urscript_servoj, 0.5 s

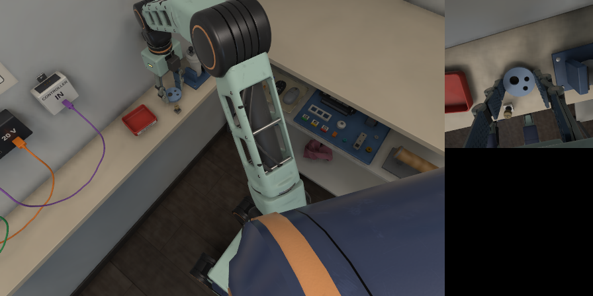R joints 24 33 5 89 -3 58 -18, 533 -188 30, -1 0 -100, 0 -100 0, 54. Torso joints 230. Base. Camera 44 178 756, 28 -37 -89, -79 -61 0
servoj([0.4195, 0.5764, 0.0876, 1.5619, -0.0585, 1.0101, -0.3116])
rq_move(155)
set_torso([0.230])
set_base([0.000, 0.000, 0.0000])

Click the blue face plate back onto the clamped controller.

servoj([0.4212, 0.4842, 0.0894, 1.4302, -0.0457, 1.2335, -0.3236])
rq_move(173)
